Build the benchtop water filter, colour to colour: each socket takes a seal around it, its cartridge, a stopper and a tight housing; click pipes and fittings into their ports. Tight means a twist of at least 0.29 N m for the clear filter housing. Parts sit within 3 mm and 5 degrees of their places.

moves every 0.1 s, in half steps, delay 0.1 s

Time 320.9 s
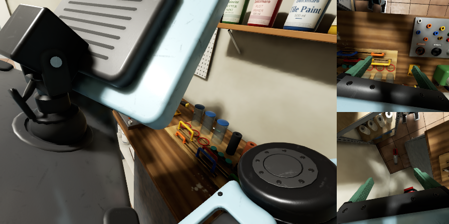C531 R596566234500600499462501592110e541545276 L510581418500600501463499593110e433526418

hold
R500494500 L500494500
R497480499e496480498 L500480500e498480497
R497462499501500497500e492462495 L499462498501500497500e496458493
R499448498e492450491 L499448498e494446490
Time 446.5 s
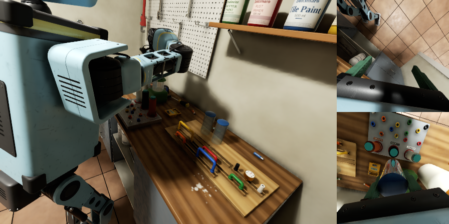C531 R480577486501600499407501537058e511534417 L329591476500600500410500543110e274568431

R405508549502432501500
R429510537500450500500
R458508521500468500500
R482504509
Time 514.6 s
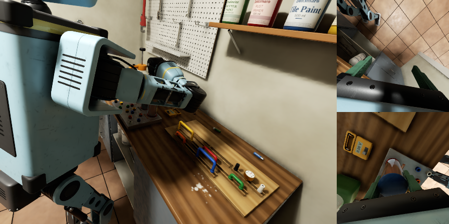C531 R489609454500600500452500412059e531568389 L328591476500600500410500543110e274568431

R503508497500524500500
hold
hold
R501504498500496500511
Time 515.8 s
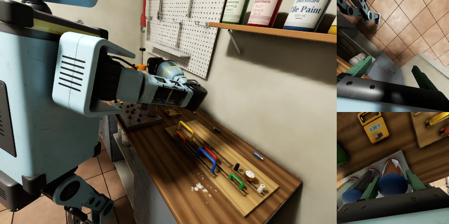C531 R489609453499600499553500415070e532565390 L329591476500600500410500543110e274568431

R500502500500394500500
R500500500500394500500
R500500500500394500500
R500500500500394500500
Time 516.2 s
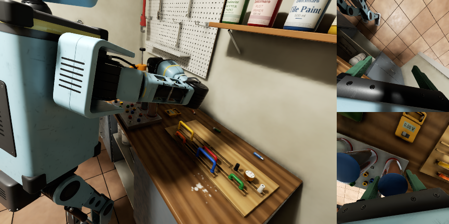C531 R489609454500600499600500491070e532562390 L329591476500600500410500543110e274568431

R500500500500394500500
R500500500500392500500e506484500
R500500500500392500500
R500502500500394500500
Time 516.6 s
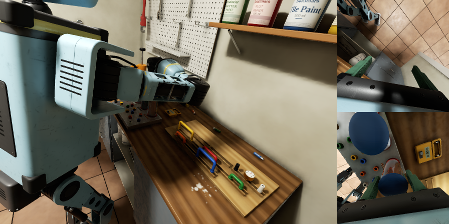C531 R489609453501600499581500559070e533560390 L329591476500600500410500543110e274568431

R500500502500394502500
R500500500500392500500
R500500500500394500500
R500500500500394500500
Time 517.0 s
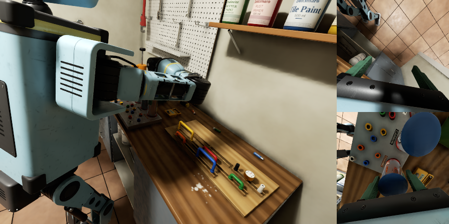C531 R489609454500600500513500599070e534558390 L329591476500600500410500543110e274568431

R500500500500392500500
R500500500500392500500
R500500500500394500500
R500500500500394500500
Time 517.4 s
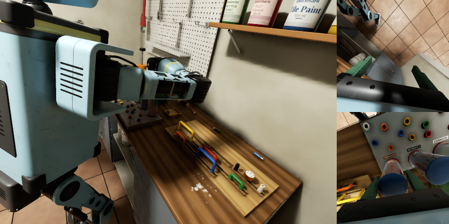C531 R489609454500600500429500570070e534556390 L329591476500600500410500543110e274568431

R498500500500394500500e502486500
R498500500500392500500
R500500500500392500492
R500502500500394500500
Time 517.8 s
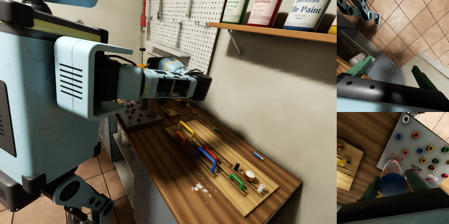C531 R489609454500600500400500506066e534554390 L329591476500600500410500543110e274568431

R500500500500402500500
R500500500500438500500
R500500500500478500500
hold
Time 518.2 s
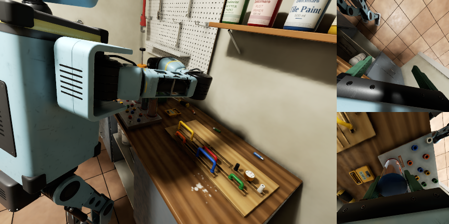C531 R489609454499600500409499459062e534554390 L329591476500600500410500543110e274568431

hold
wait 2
R500500500500546500493
R500502502500592500500
R500502500500606500500
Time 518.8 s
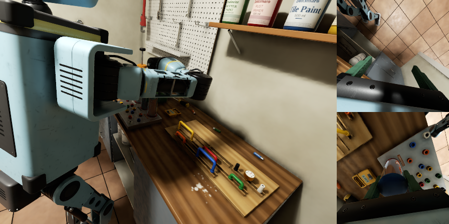C531 R489609454500600500400500492059e534554390 L329591476500600500410500543110e274568431

R500502500500610500500
R500502500500608500496
R500502500500608500500e500502500
R498502500500608500500
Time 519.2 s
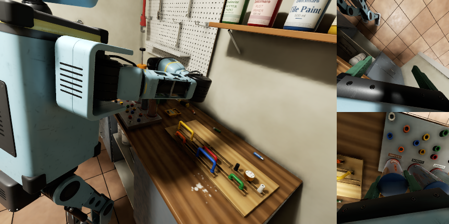C531 R490609454500600500427500568059e534556390 L329591476500600500410500543110e274568431

R498502500500610500500
R498502500500608500500
R498502500500608500500
R498502500500608500500
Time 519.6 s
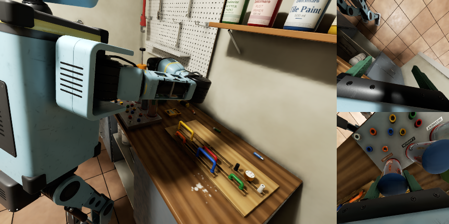C531 R490609454501600500501500600059e534558390 L329591476500600500410500543110e274568431

R498502500500608500500
R498502500500608500500
R498502500500608500500
R498502500500610500500
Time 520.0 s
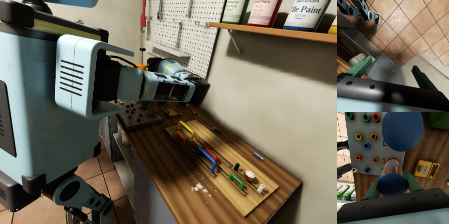C531 R490609454501600499574500567059e533560390 L329591476500600500410500543110e274568431

R498502500500608500500e500504498
R498502500500608500500
R500502500500608500500
R500502500502608500500
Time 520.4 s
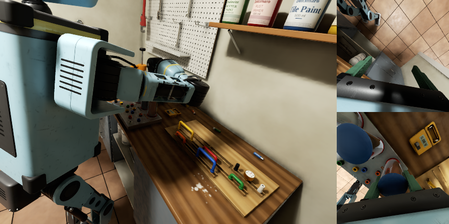C531 R489609453500600499600500490059e533562390 L329591476500600500410500543110e274568431

R500502502502608500500
R500502502502608500500
R500502502502608500500
R500502502502608500500
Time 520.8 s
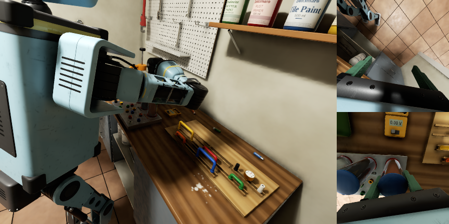C531 R489610454500600499560499420059e532565390 L329591476500600500410500543110e274568431

R500502502502608500500
R500502500502608500500
R500502500502608500500
R500502500502608500500e498510499
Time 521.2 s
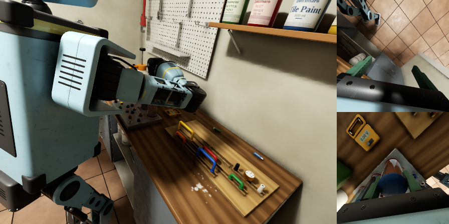C531 R489610454499600499482499402059e531568390 L329591476500600500410500543110e274568431

R500502500502600500500
R500502500502564500500
hold
hold
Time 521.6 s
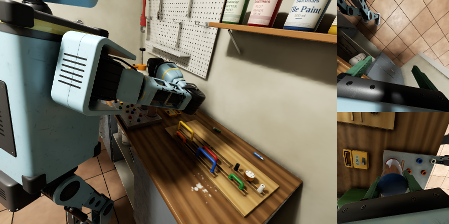C531 R489610454499600500438499422059e530569390 L329591476500600500410500543110e274568431

hold
R500502500502496500511
R500502500502484500500
R500500500502452500500
R502498501500418500500
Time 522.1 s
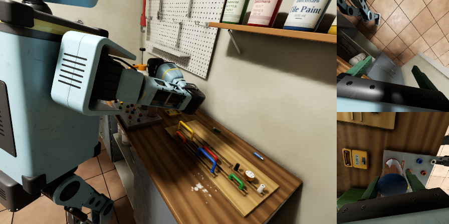C531 R489610454499600500446500416070e531569389 L329591476500600500410500543110e274568431

R502500500500400498500
R500500500500394498500
R498498500500392500500
R500500500500392500500
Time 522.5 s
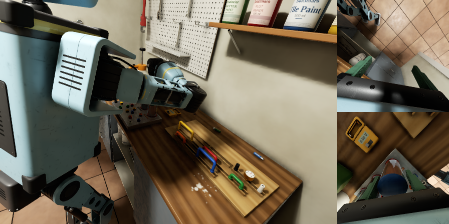C531 R489610454500600499519499402070e531566390 L329591476500600500410500543110e274568431

R500502500500392500500
R500500500500392500500
R500500500500392500500
R500500500500392498500
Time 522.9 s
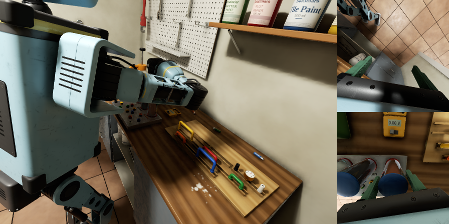C531 R489610454500600499585499448070e532564390 L329591476500600500410500543110e274568431

R500500502500392498500
R500500500500392500500e506482499
R500500500500392500500
R500498500500392500500
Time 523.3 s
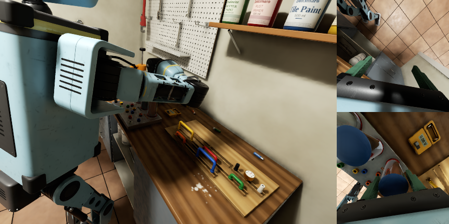C531 R489610454501600500596499527070e533560390 L329591476500600500410500543110e274568431

R500500500500392500500
R500500500500392500500
R500500500500392500500
R500500500500392500500
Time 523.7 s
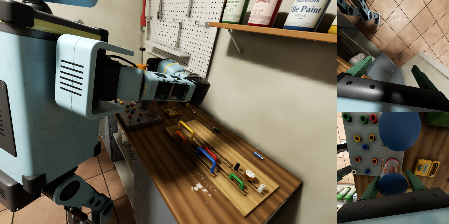C531 R489610454501600501545499589070e534558390 L329591476500600500410500543110e274568431

R500500500500392498500
R500500500500392498500
R498500500500392500500
R500500500500392500500
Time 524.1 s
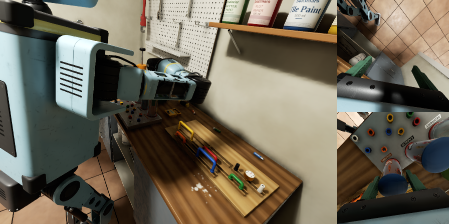C531 R489610454501600501464499593070e534557390 L329591476500600500410500543110e274568431

R500500500500392500500
R500500500500392498500e502486501
R500500500500392498500
R500500500500392500493
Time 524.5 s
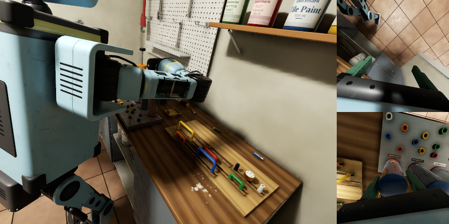C531 R489610454500600501404500527070e534555390 L329591476500600500410500543110e274568431

R500500500500392500500
R500500500500400498500
R500500500500436498500
hold
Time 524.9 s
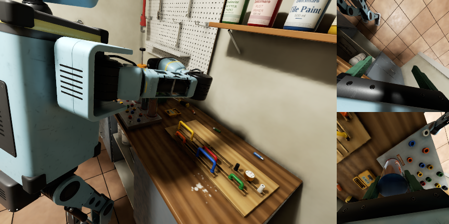C531 R489610454500600500407500463063e534554390 L329591476500600500410500543110e274568431

hold
hold
R500500500500546502493
R500500500499592502500
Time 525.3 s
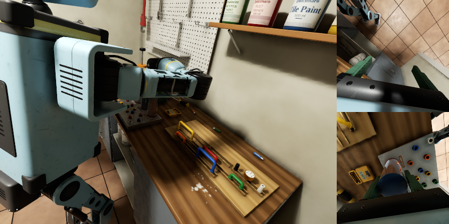C531 R489610454499600501404500473059e534554390 L329591476500600500410500543110e274568431

R500500498499608502500
R498500499499608502500e500502500
R498500499499608502496
R498500499500608502500
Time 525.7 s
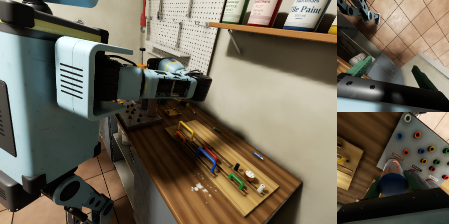C531 R490610454500600501409500543059e534555390 L329591476500600500410500543110e274568431

R498500499500608502500
R498500500500608502500
R498500500500608502500
R498500500500610502500
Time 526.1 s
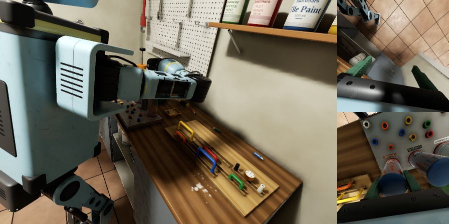C531 R490610454501600500470500595059e534557390 L329591476500600500410500543110e274568431

R498500500500610502500
R498500500502608501500
R498500500502608501500e500504498
R498500500502608501500
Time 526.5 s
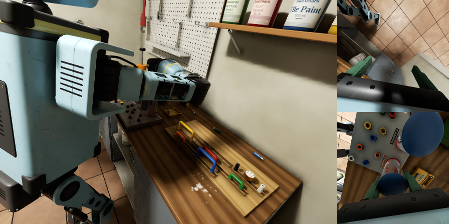C531 R490610453501600499550500586059e533559390 L329591476500600500410500543110e274568431

R499500502502608501500
R499500502502608501500
R499500502502608500500
R499500502502610500500
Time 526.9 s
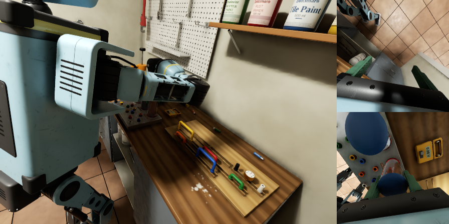C531 R490610453500600499598500521059e533561390 L329591476500600500410500543110e274568431

R499500502502608500500
R500500502502608500500
R500500502502608500500
R500500502502610500500e498506499
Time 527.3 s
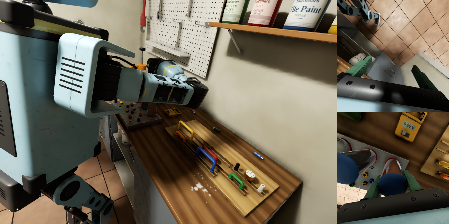C531 R489610453500600499575499434059e532564390 L329591476500600500410500543110e274568431

R500500502500608500500
R500500502500608500500
R500500502500608500500
R500500500500608500500
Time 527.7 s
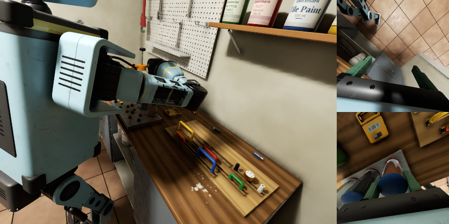C531 R489610454499600499513499401059e531566390 L329591476500600500410500543110e274568431

R502500500500608500500
R502500500500600500500
R502500500500562500500
R502500500500522500500
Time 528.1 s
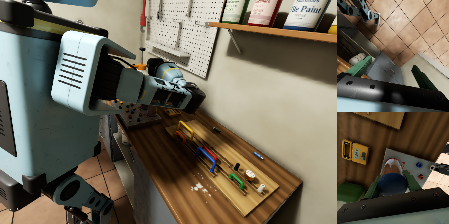C531 R489610454499600500441499419059e530569389 L329591476500600500410500543110e274568431

hold
hold
R502500500500496500511
R502500500500484500500
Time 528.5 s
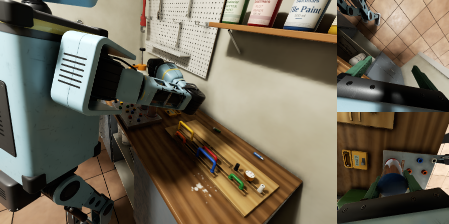C531 R489610454499600500438499421059e530569389 L329591476500600500410500543110e274568431

R502500500500450500500
R498500500500414500500
R498500500500396500500
R500500498500388500500
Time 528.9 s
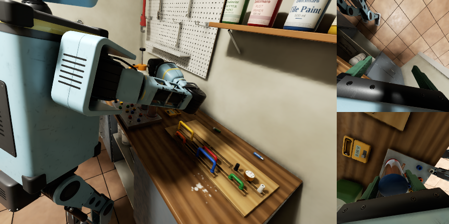C531 R489610454499600499480499402070e531567389 L329591476500600500410500543110e274568431

R500500498500386500500
R500498500500386500500
R500500500500386500500e505480503
R500500500500386500500
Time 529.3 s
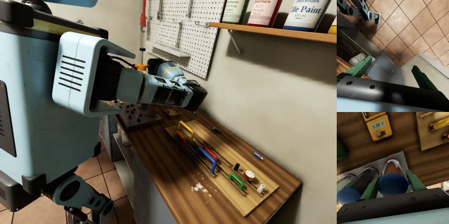C531 R489610454500600499562499422070e532564390 L329591476500600500410500543110e274568431

R500500500500386500500
R500500500500386500500
R500500500500386500500
R500500500500386500500
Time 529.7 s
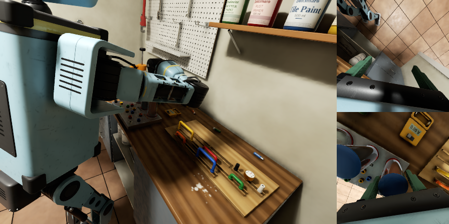C531 R489610454501600499600499497070e533561390 L329591476500600500410500543110e274568431

R500500500500386500500
R500500500500386500492
R500500500500386500500
R500498502500394500500
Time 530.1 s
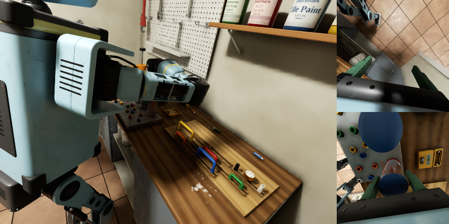C531 R489611453501600499566500575062e533559390 L329591476500600500410500543110e274568431

R500498502500436500500
R500500500500478500500
hold
hold
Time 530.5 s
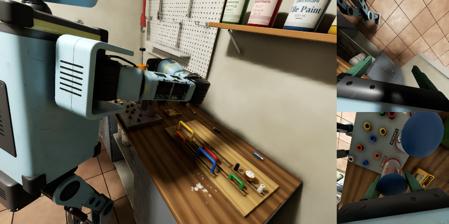C531 R489610454501600500532500595062e533559390 L329591476500600500410500543110e274568431

hold
hold
R500502500500538502494
R500502500500578502500
R500502500500590500500e500502500
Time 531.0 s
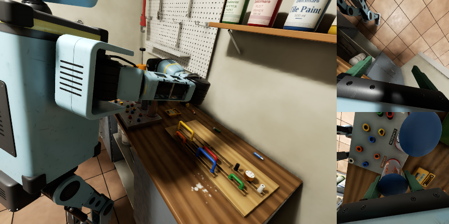C531 R489610454500600500550500586058e533560390 L329591476500600500410500543110e274568431

R500502500500590500500
R500502500500590500496
R500500500500590500500
R500500500500590500500
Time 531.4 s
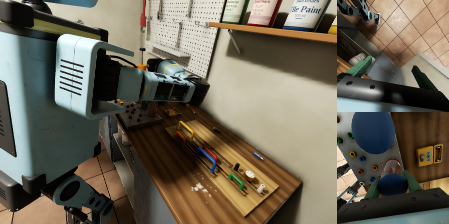C531 R489610454501600500594500534058e533561390 L329591476500600500410500543110e274568431

R500502500500588500500
R498500500500578500500
R498500499500568500500
R498500499500562502500
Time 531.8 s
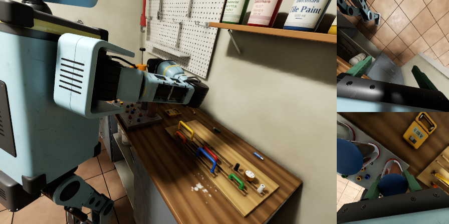C531 R490611454500600499596499473058e532563390 L329591476500600500410500543110e274568431

R498500499500560502500
R498500500500560502500
R498500500500560502500
R498500500500560502500
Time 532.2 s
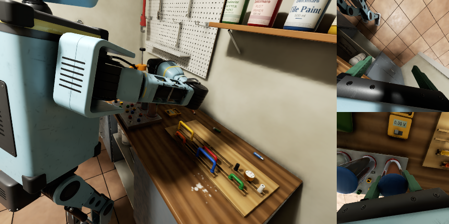C531 R490611454500600499574499432058e532564390 L329591476500600500410500543110e274568431

R498500500500562502500
R500500500500490498500
hold
hold
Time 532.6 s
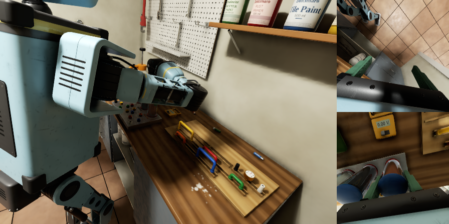C531 R489611454500600499564500423059e532565390 L329591476500600500410500543110e274568431

hold
hold
R500500500498510500500
R500500500498520500500
